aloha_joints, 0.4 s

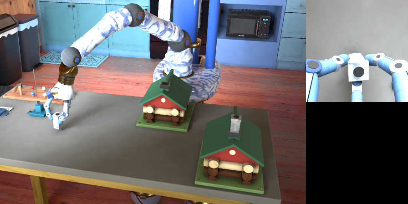R joints 34 54 1 61 -8 47 103, 612 -392 58, 20 -24 -95, -67 -74 5, 28, tips 0 -23 146, 19 11 146, -18 10 146. Torso joints 477. Base. Camera 1688 223 710, -88 -19 -44, -21 98 0
[0.594, 0.949, 0.021, 1.069, -0.146, 0.828, 1.796, 0.19, 0.000, -0.023, 0.146, 0.019, 0.011, 0.146, -0.018, 0.010, 0.146, 0.477, 0.000, 0.000, 0.000]

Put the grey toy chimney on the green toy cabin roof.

[0.511, 0.693, 0.001, 1.379, -0.152, 0.781, 1.851, 0.09, 0.000, -0.019, 0.144, 0.016, 0.008, 0.145, -0.015, 0.009, 0.144, 0.477, 0.000, 0.000, 0.000]
